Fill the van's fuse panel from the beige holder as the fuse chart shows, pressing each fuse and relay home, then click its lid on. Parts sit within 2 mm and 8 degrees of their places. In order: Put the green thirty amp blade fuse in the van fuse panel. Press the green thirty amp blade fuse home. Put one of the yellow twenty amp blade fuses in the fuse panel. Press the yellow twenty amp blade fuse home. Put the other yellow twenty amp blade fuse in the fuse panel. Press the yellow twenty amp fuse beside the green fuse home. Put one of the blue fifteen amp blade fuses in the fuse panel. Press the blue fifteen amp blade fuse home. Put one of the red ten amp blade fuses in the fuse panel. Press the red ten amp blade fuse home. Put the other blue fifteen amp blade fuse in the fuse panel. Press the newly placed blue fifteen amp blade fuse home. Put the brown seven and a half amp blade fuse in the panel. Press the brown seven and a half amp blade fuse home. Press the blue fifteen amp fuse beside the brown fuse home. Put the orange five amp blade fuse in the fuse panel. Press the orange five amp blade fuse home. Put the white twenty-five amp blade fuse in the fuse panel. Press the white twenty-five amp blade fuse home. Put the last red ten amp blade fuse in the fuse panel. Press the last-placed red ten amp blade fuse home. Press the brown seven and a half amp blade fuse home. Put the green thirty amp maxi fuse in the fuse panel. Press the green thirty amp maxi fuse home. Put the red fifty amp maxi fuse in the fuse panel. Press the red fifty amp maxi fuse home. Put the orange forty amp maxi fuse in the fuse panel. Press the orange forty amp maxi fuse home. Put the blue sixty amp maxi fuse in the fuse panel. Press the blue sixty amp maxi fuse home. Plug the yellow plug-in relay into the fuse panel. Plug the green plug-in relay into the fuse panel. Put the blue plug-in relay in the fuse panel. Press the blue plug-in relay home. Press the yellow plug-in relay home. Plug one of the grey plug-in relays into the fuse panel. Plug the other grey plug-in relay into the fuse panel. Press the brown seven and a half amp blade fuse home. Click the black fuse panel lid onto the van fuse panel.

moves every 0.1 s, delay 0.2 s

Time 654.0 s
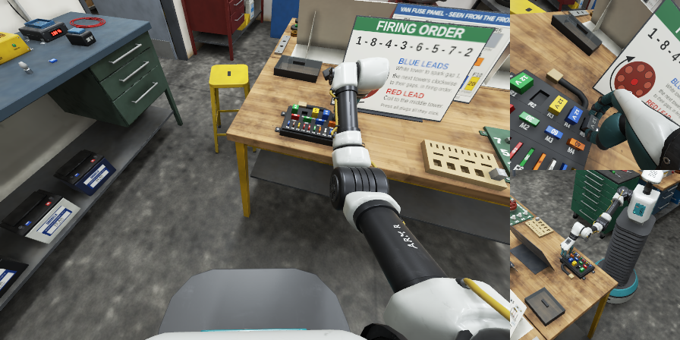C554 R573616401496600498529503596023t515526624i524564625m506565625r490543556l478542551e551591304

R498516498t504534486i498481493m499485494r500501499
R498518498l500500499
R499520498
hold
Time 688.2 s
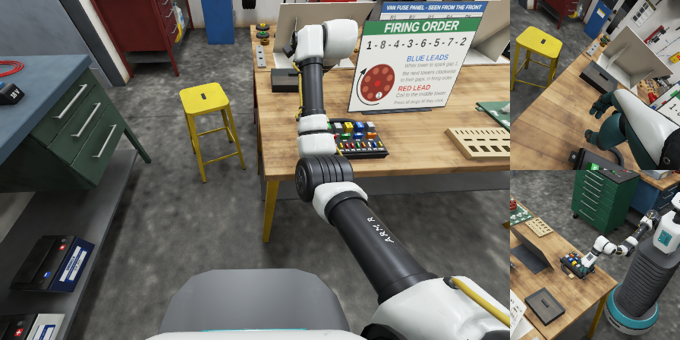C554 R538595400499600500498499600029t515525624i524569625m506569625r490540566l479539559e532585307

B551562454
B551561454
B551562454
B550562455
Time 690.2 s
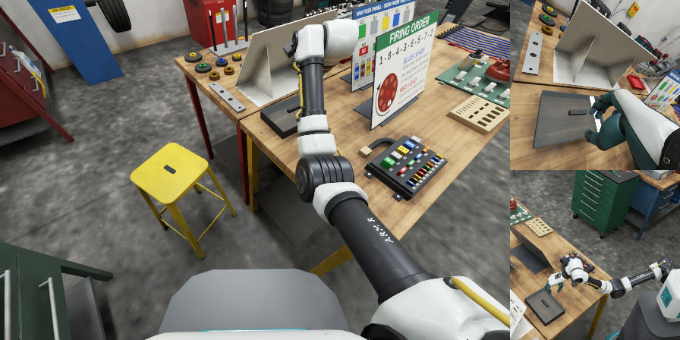C554 R538595399499600500498500600029t515525624i524569625m506569625r490540566l479539559e532585306

B520526481
B518523484
B515519487
B512516489
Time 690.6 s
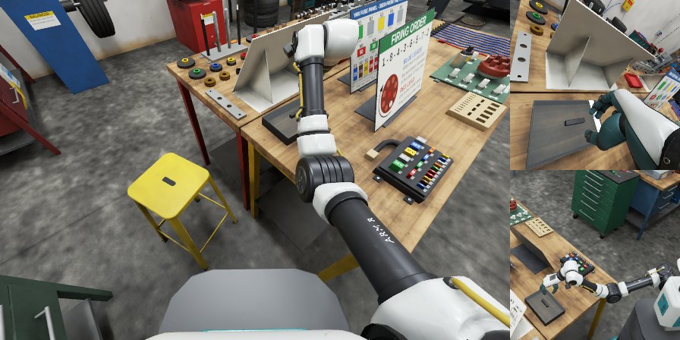C554 R538594399499600500498500600029t515525624i524569625m506569625r490540566l479539559e532585307

B509512491
B506508494
hold
hold
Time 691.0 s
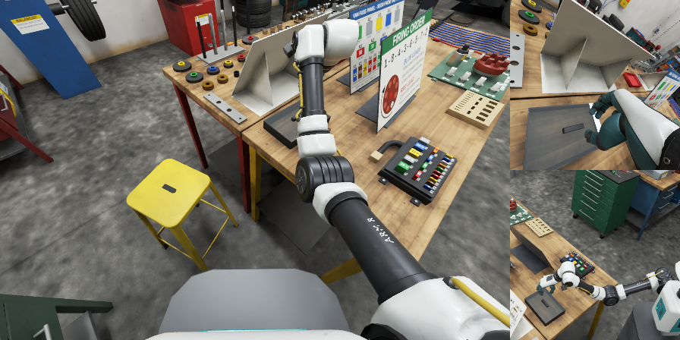C554 R538595399499600500498500600029t515525624i524569625m506569625r490540566l479539559e532585306

hold
hold
hold
hold
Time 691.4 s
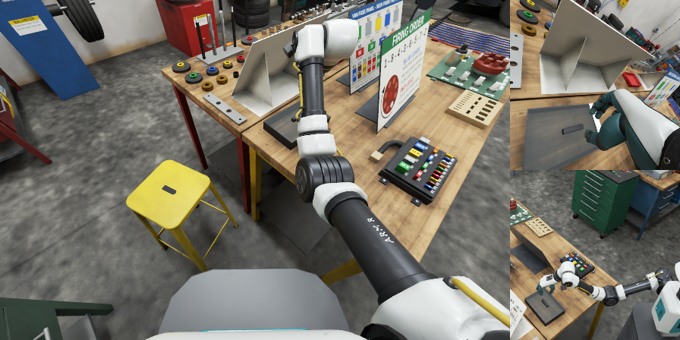C554 R538594399499600500498500600029t515525624i524569625m506569625r490540566l479539559e532585307

hold
hold
R499499499
R499502499500496500500
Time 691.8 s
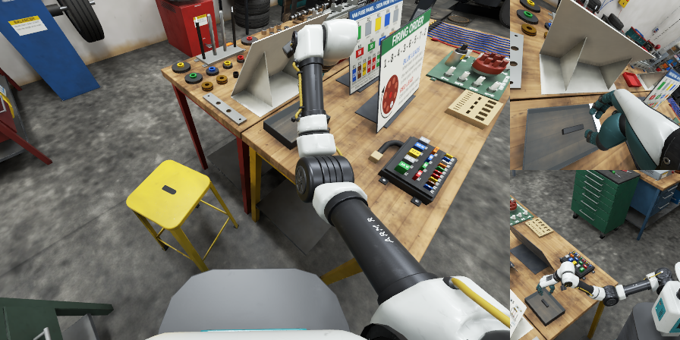C554 R538595399499600500498500600029t515525624i524569625m506569625r490540566l479539559e532585307

R498506498500492500500
R498507498500487500500
R498507499500484500500
R498506499500482500500
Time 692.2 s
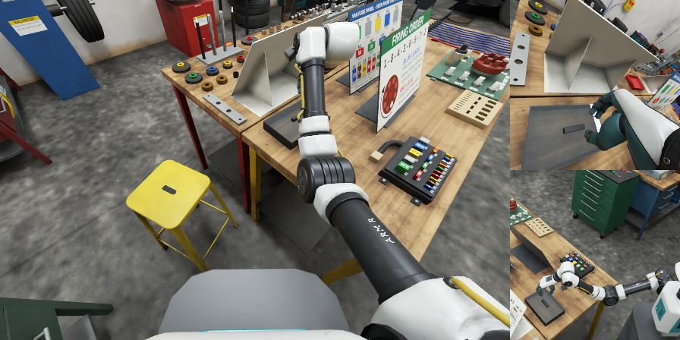C554 R538597399499600500491500600029t515525624i524569625m506569625r490540566l479539559e533586307

R498505499500481500500
R498505499501481500500
R499505499501481500500
R499506498500482500500
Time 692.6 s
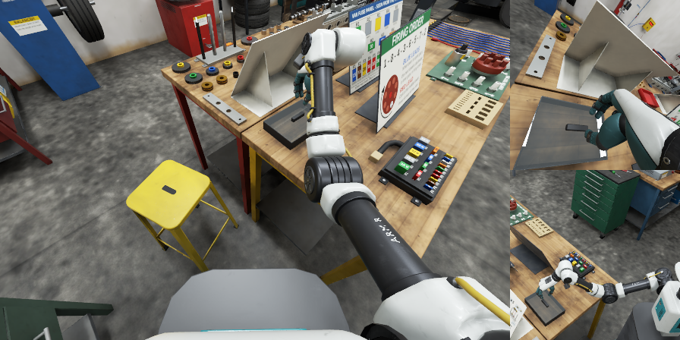C554 R537600399499600500463500593029t515525624i524569625m506569625r490540566l479539559e537585307

R498504498500484500500
R498504498500486500500
R498504499500489500500
R499504499500492500500
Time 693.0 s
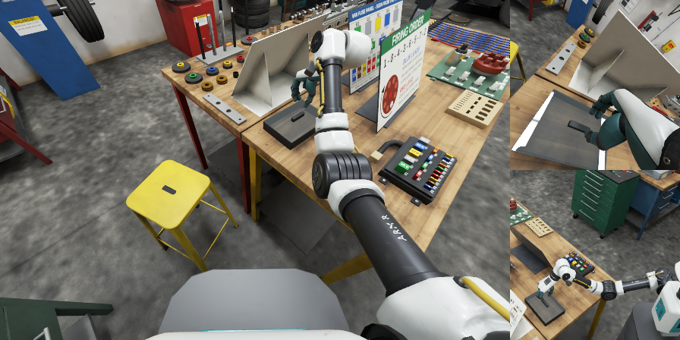C554 R537603399500600500443500582029t515525624i524569625m506569625r490540566l479539559e541583308

R499504499500495500500
R499502499500497500500
hold
hold
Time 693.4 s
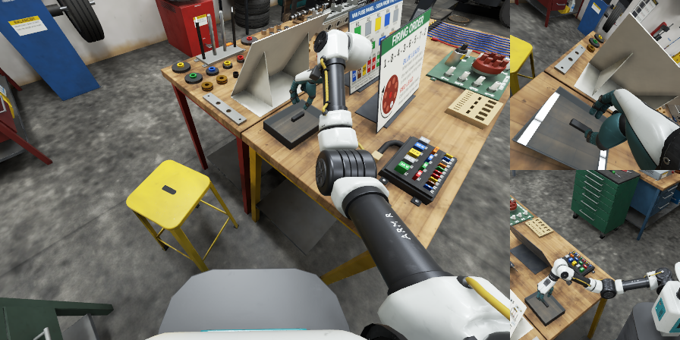C554 R537605399500600500436500577029t515525624i524569625m506569625r490540566l479539559e542582309

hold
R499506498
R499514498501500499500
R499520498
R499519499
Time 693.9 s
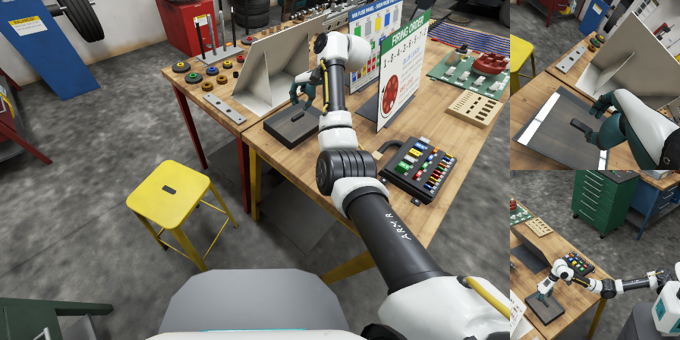C554 R537607399500600500436500576029t515525624i524569625m506569625r490540566l479539559e542582309

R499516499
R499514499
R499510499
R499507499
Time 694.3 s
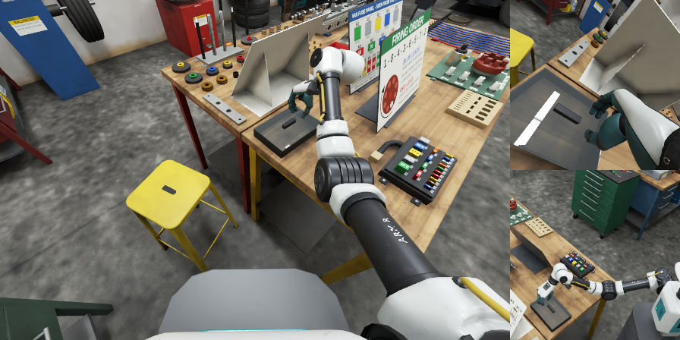C554 R537616399500600500436500576029t515525624i524569625m506569625r490540566l479539559e542587307

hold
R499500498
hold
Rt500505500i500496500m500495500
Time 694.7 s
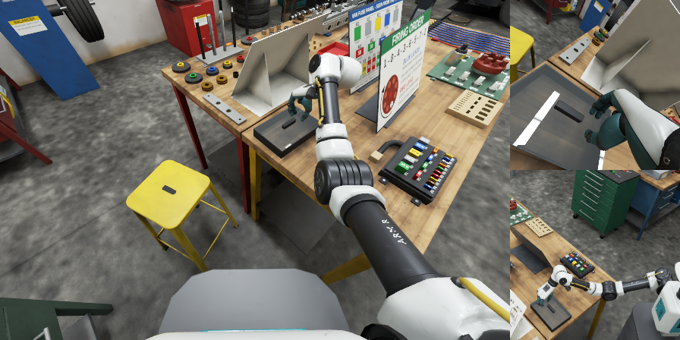C554 R537618399500600501435500576029t515525624i524569625m506569625r490540566l479539559e542588306

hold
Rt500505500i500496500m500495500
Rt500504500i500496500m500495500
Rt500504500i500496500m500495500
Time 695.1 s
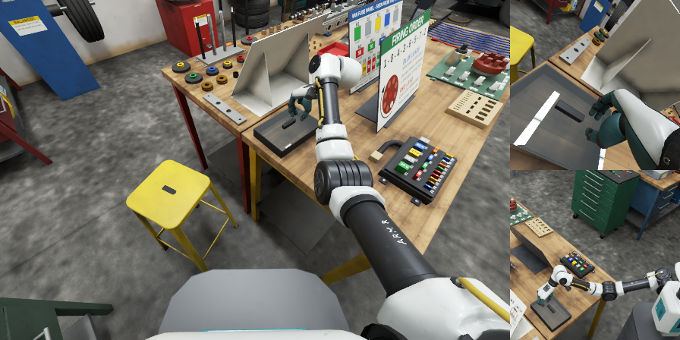C554 R537618399500600500436500576020t515529624i524565625m506564625r490540566l479539559e542588306

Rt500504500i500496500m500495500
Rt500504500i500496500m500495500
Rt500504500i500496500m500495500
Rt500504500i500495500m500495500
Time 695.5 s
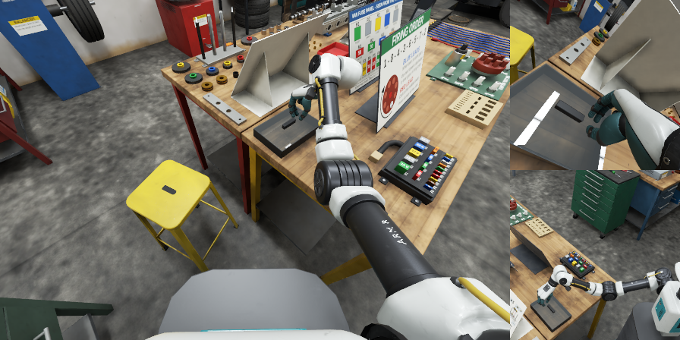C554 R537618399500600500436500576010t515534624i524560625m506558625r490540566l479539559e542588306

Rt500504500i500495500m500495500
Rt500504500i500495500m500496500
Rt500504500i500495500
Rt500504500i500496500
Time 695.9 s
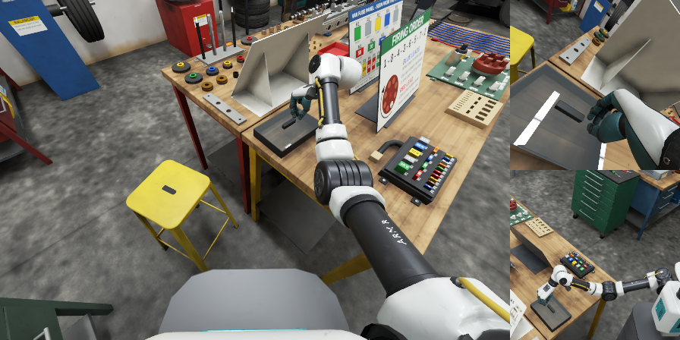C554 R537618399500600500436500576000t515539624i524555625m506552626r490540566l479539559e542588306

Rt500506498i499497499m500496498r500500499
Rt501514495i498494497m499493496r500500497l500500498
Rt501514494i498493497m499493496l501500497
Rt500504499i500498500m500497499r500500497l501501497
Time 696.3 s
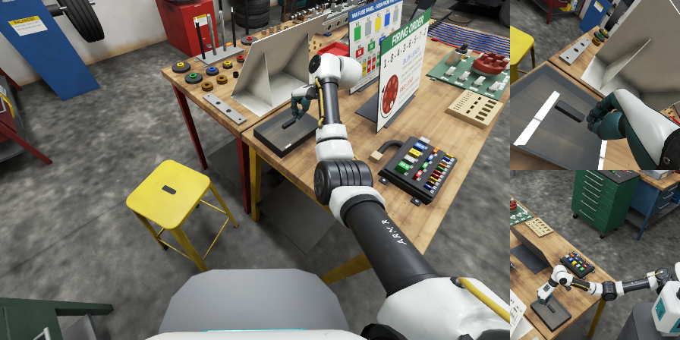C554 R537618399500600500436500576000t515542624i523551625m506550625r490540565l478539559e542588306

R499497499t500502500i500499500m500499500
R499491499t500497500i500503500m500503500
R498485498t500489500i501511500m500512500r500500502l500500502
R496482495t500484500i502515500m500517500l500499503
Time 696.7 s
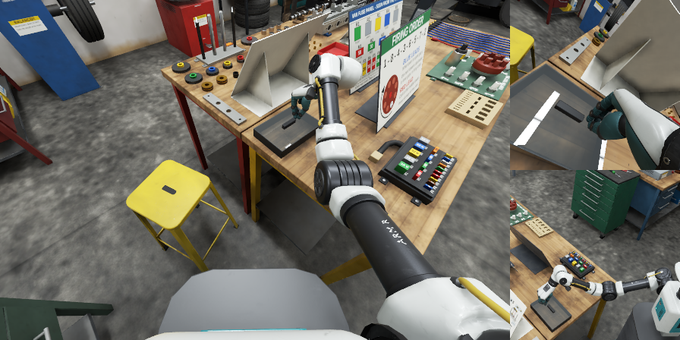C554 R537618399500600500436500576000t515542624i524551625m506550625r490540562l479540556e542588306

R492485491t500485500i500514500m500515500r500500502
R488490488r500500502
R486494486i499504500l500500501
R485496485
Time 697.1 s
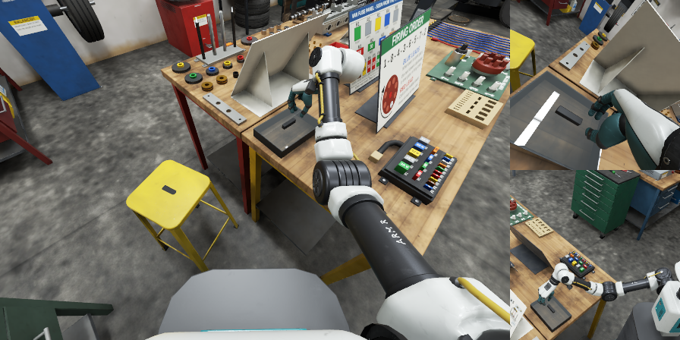C554 R534612397500600501436500577027t515526624i524567625m506568625r490540565l479539559e540589306

R486497485500499500500
R487497486
R489497489
R493498493
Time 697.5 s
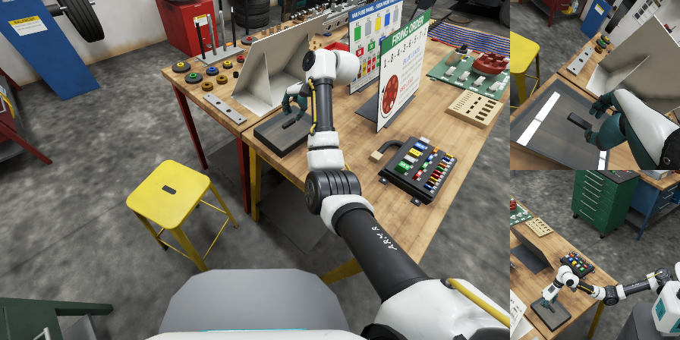C554 R529611391500600501435500576029t515525624i524569625m506569625r490540566l479539560e537594302

hold
hold
hold
R499503499
R499509499
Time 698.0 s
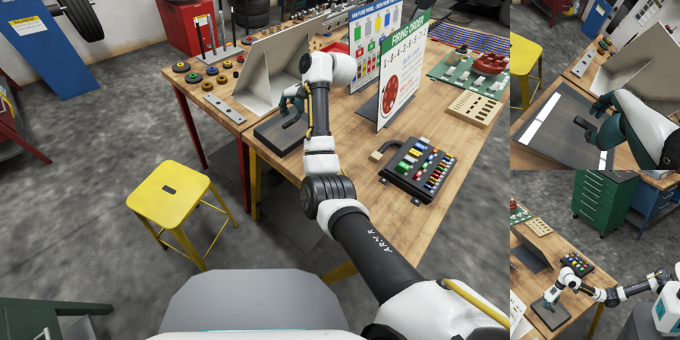C554 R528611390500600501435500576029t515525624i524569625m506569625r490540566l479539560e536595302

R499513498499500500500
R499512499
R499510499
R499507499
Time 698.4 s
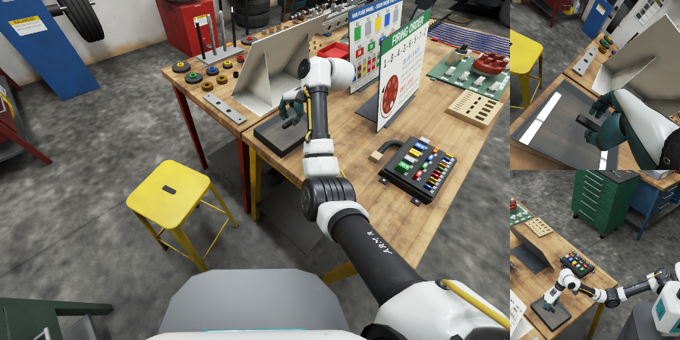C554 R528615390500600500435500576029t515525624i524569625m506569625r490540566l479539560e536596301

R499502499
hold
hold
Rt500504500i500495500m500496500
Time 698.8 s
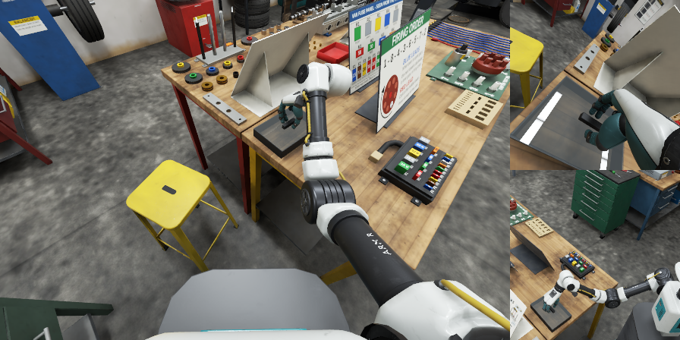C554 R528618390500600500435500576029t515525624i524569625m506569625r490540566l479539560e536597300

hold
Rt500504500i500495500m500495500
Rt500503500i500495500m500495500
Rt500503500i500495500m500495500
Rt500503500i500495500m500495500
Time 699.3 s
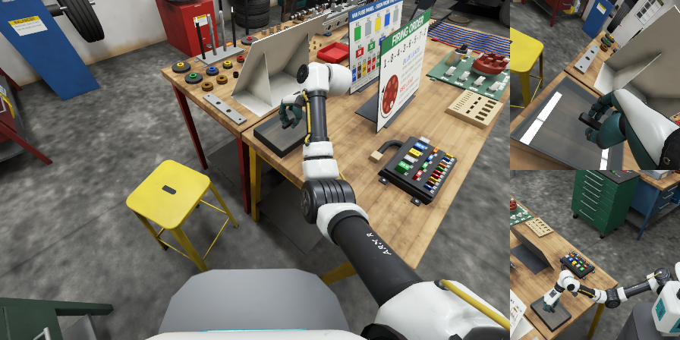C554 R528618390500600500435500576020t515529624i524564625m506564625r490540566l479539560e536597300

Rt500503500m500495500
Rt500503500i500501500m500495500
Rt500499500i500499500m500499500
Rt500508498i499495499m500497498r500500499l500500499
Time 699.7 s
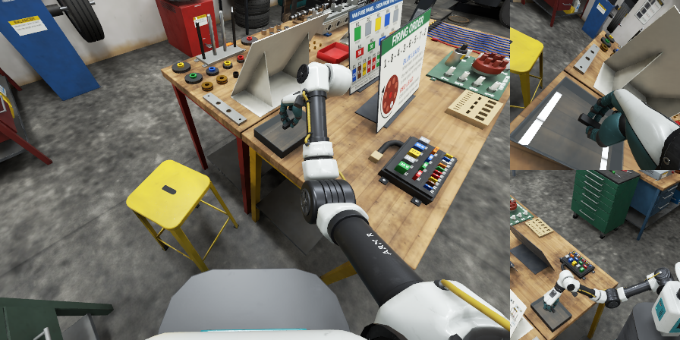C554 R528618390500600500435500576012t515531624i524559626m506558626r490540566l479539560e536597300

Rt501516495i498490497m499493496r500500497l501500497
Rt502522492i498489496m499490495
Rr500500497l501501497
Rt502521492i498489496m500490495r500500497l501500497
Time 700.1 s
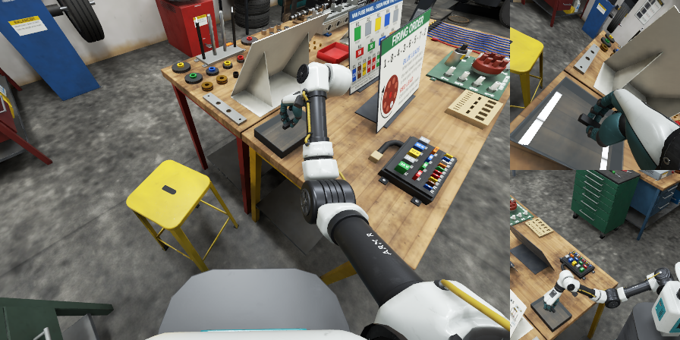C554 R528618390500600500435500576009t515533624i524557625m506557625r490540563l479539557e536597300

Rl500500498
Rr500500497l500500498
Rl500500498
R499497499r500501497l500501498
R499492498
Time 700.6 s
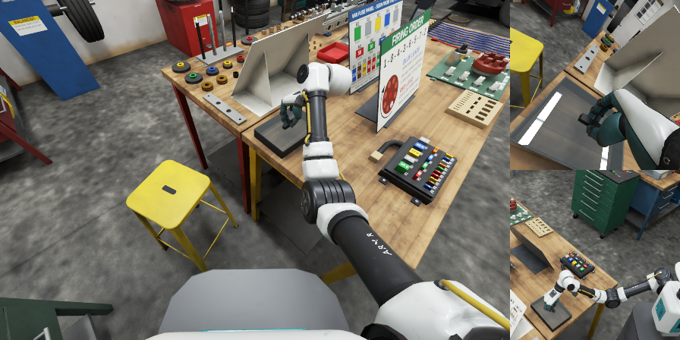C554 R528618390500600500435500576008t515534624i524557625m507557625r490540560l479540554e536597300

R501485497
R507477494r500501499l500501499
R515473489
R525473482
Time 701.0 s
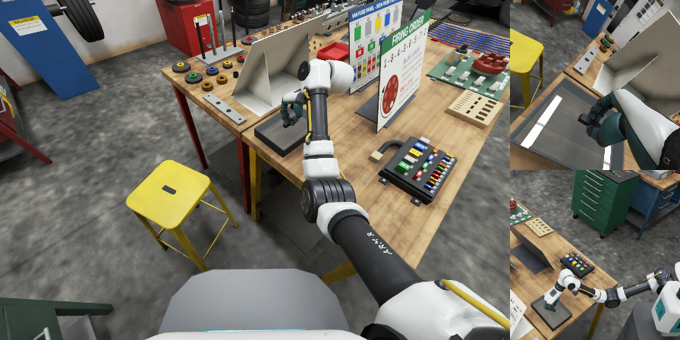C554 R528615389500600500435500576008t515534624i524557625m507557625r490541557l479540552e536597300

R535475476r499501499l500501499
R541477472
R544476471
R545479471
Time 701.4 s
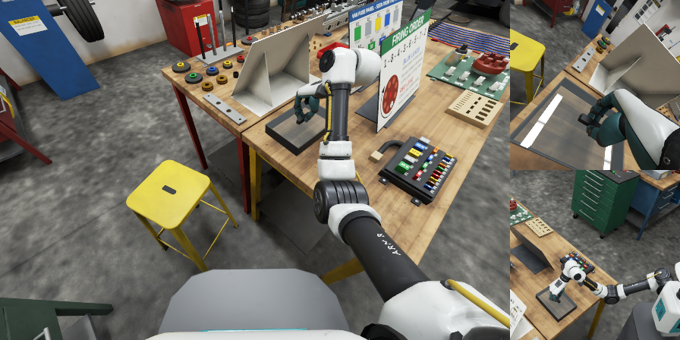C554 R542604380500600500435500576008t515534624i524557625m507557625r490542556l478542551e547599299

R546482471500499500500
R548486472499498500500
R550489474499498500500
R551491475499498500500
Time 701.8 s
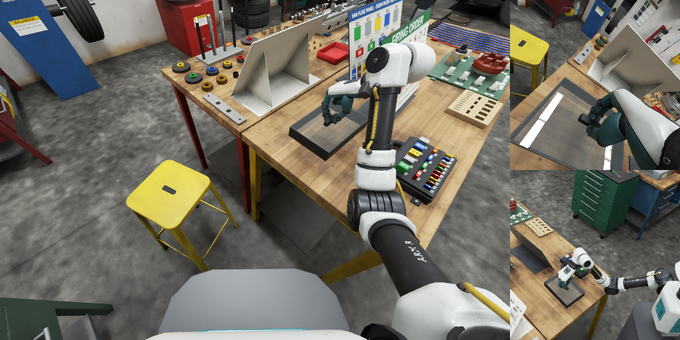C554 R560597369500600500434500575008t515534624i524557625m507557625r490542556l478542551e567600294

R551492475
R551493476500498500500
R552494478
R553496480
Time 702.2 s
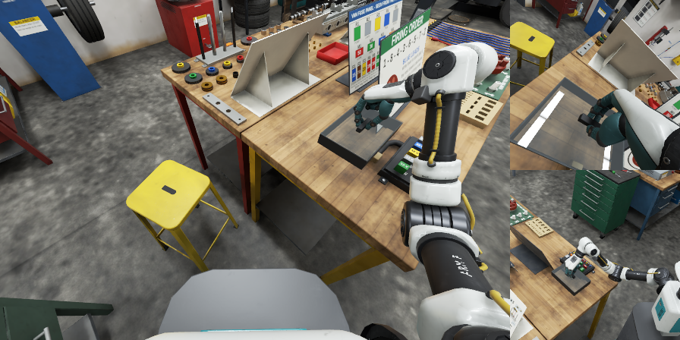C554 R581595360501600500432501573008t515534624i524557625m507557625r490542556l478542551e591595282

R553497482
R553498484
R553499486
R551500488
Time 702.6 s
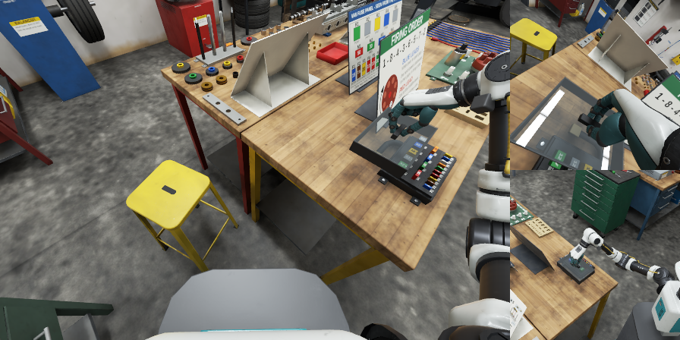C554 R603594353500600500432500573008t515534624i524557625m507557625r490542556l478542551e607585270

R546502490
R537504492
R530505494t503521492r500501500
R522504496
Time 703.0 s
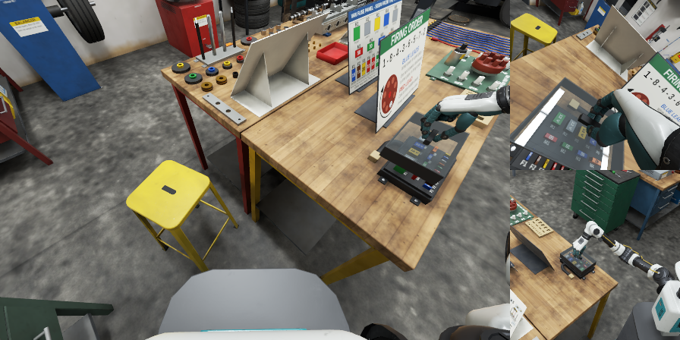C554 R622596349500600500432500573008t515534624i524557625m507557625r490542556l478542551e611578267

R515503497
R506501498
hold
hold
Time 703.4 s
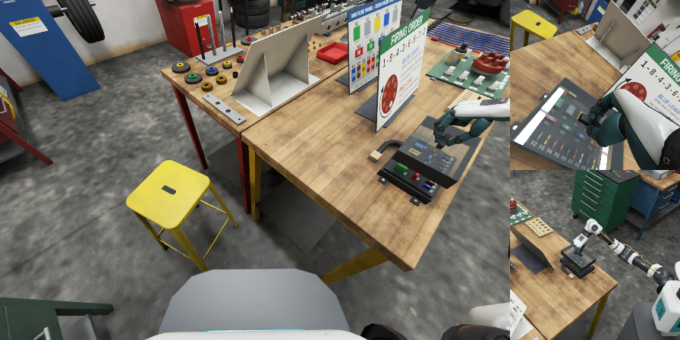C554 R629598349500600500432500573008t516534624i524557625m507557625r490543556l478542551e611577268

hold
R499497499
R499498499
R498504498500500501500
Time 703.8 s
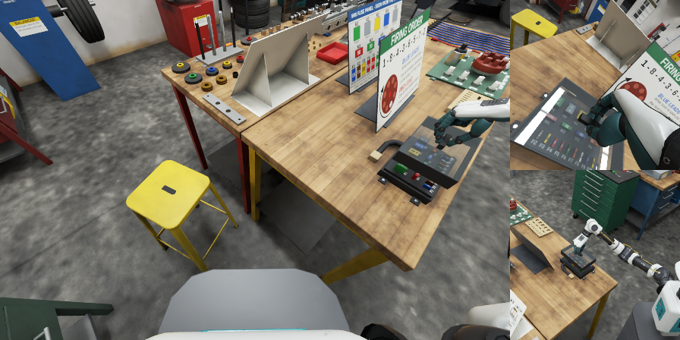C554 R629598349500600500432501573008t516534624i524557625m507557625r490543556l478542551e611577268

R497511496501500502500
R497515496501500502500
R498514496500500502500
R497512498500500501500
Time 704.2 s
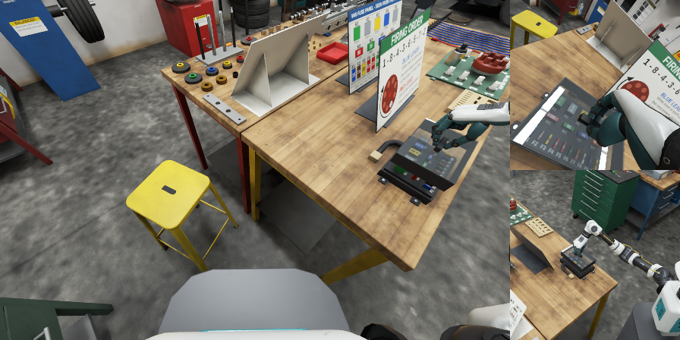C554 R629602348499600500432499573008t516534624i524557625m507557625r490543556l478542551e611578267

R498511499
R498508499
R499505498
R499502498
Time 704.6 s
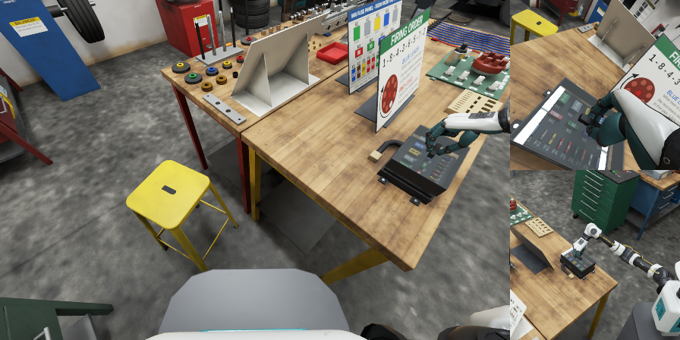C554 R628608348497600500432498573008t516534624i524557625m507557625r490543556l478542551e611580265

R499500499
R498500499
R498500499
R499500498
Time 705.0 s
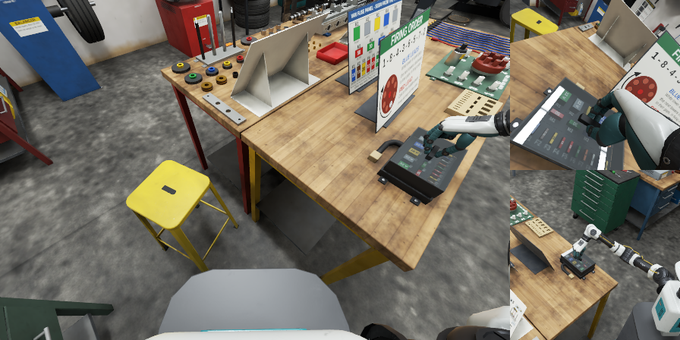C554 R628610348497600500432498573008t516534624i524557625m507557625r490543556l478542551e611580265

hold
R499499498
hold
hold
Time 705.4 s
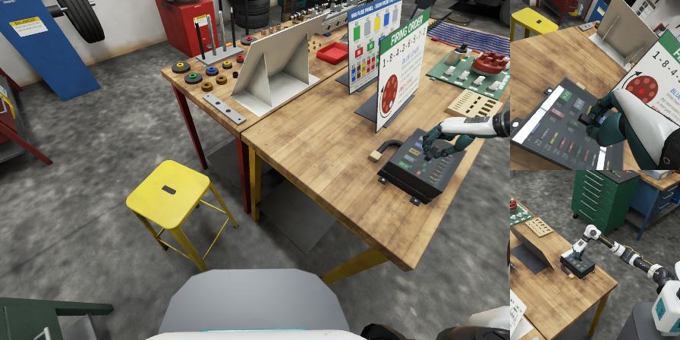C554 R629611348497600500432498573008t516534624i524557625m507557625r490543556l478542551e611581264

hold
R498500499
R498502499
R498506499
R499508498
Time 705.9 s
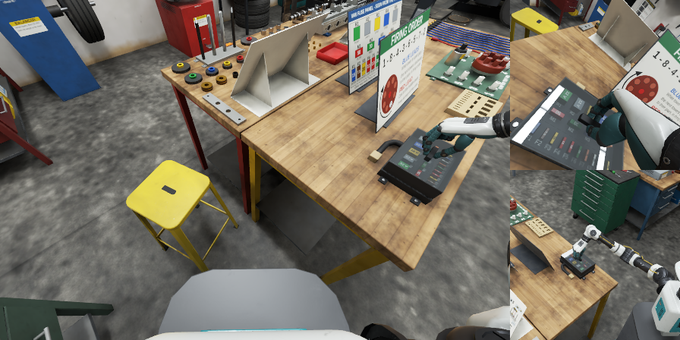C554 R628611348497600500432498573008t516534624i524557625m507557625r490543556l478542551e611581264

R499511498
R499514499
R499515499
hold
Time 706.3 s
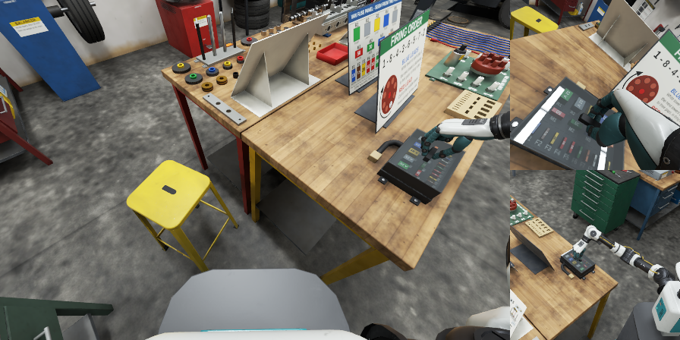C554 R629612349498600501432498573008t516534623i524557625m507557624r490543556l478542551e612581265

hold
R499508499
R499503499
R499499499
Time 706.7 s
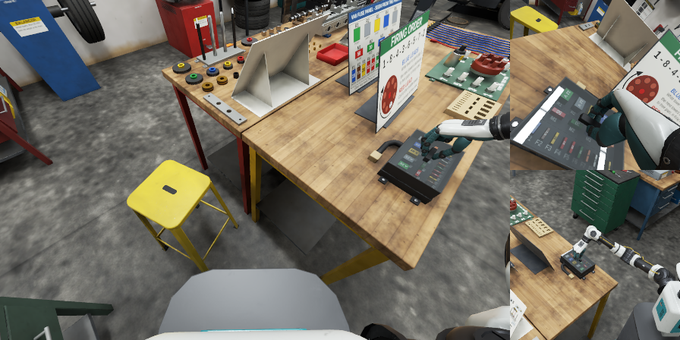C554 R629612349498600501432498573008t516534623i524557625m507557624r490543556l478542551e612581265

R498496499
R498494499
R498493499
hold
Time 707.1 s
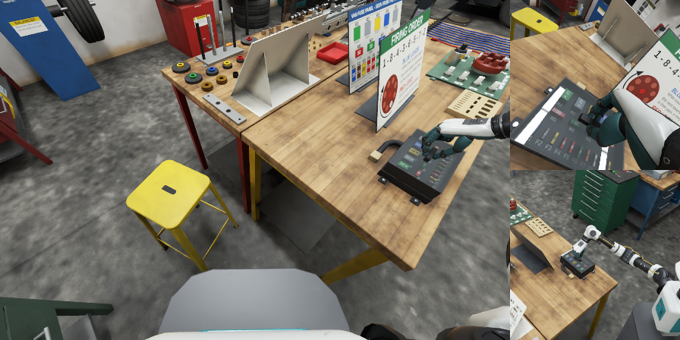C554 R629611348497600500432498573008t516534623i524557625m507557625r490543556l478542551e611581264

hold
R499496499t501511497i499494498m499495498
R499498499t500501500i500499500m500499500
Rt500498500i500502500m500502500
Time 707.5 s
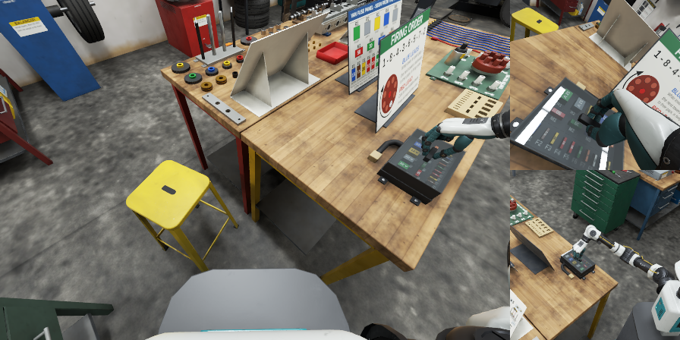C554 R628611348497600500432498573009t516533624i524557626m507557625r490543556l478542551e611581264

Rt500496500i500504500m500504500
R499491498t500490499i501513499m500512499r500499502l500499501
R498481498t499485500i500517500m500516500r500499504l501498505
R496468496t499490500i499513500l500499503
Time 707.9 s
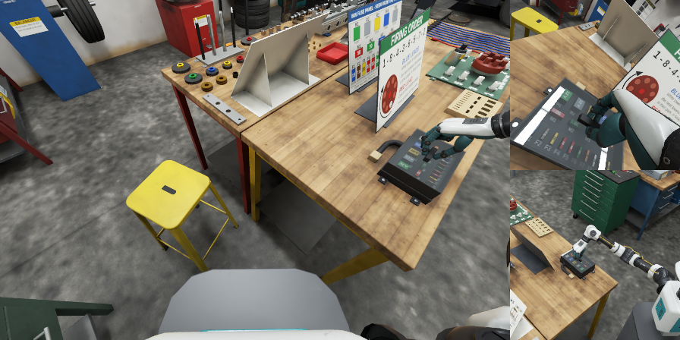C554 R628611348497600500432498573014t516530624i524559626m507560625r490543556l478542551e611581264

R493459494i499506500r500499506l501498505
R487453488r500499505l501499504
R482451482m499500500r500499505
R479455479r500500502l500500502
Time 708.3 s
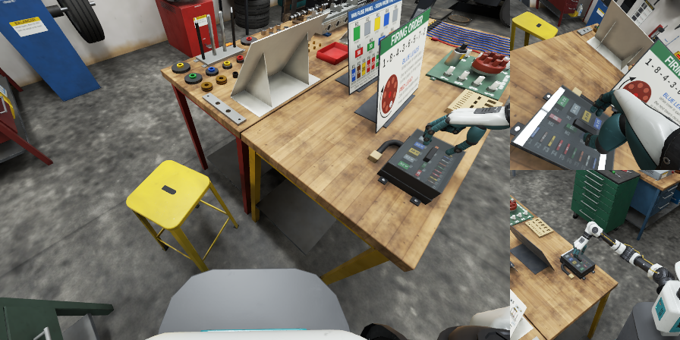C554 R627601347497600500432498573042t515518624i524575626m507575625r490541561l478540555e613577264

R480460481r500500501
R482467484r500500501l500500501
R485473487
R489480490
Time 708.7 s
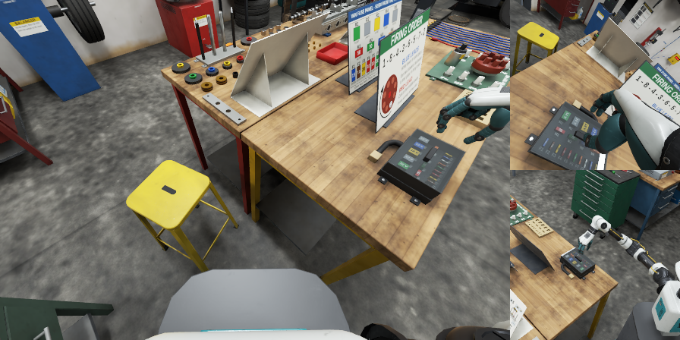C554 R620583341498600500432499573042t515518624i524575625m506575625r490541565l478539559e619568256

R492485493
R495491496
hold
hold
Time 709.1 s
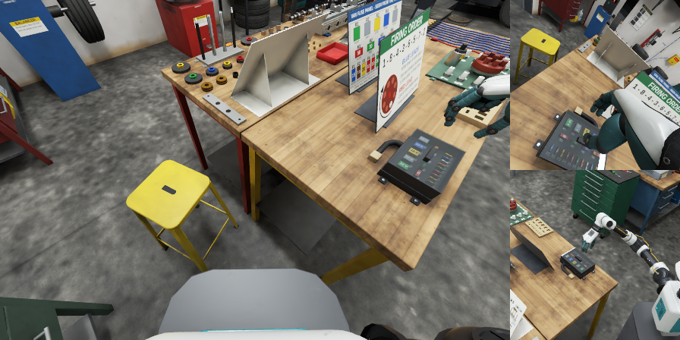C554 R616574336498600500432498573042t515518624i524575625m506575625r490540566l478539559e622561250

R499499499
hold
hold
hold
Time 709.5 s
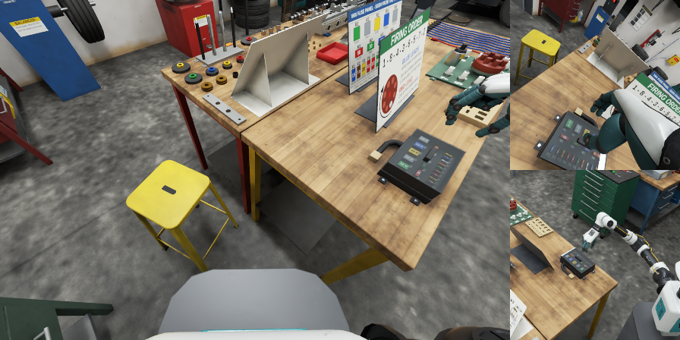C554 R615574336497600500432498573042t515518624i524575625m506575625r490540566l478539559e622560250

hold
hold
hold
hold
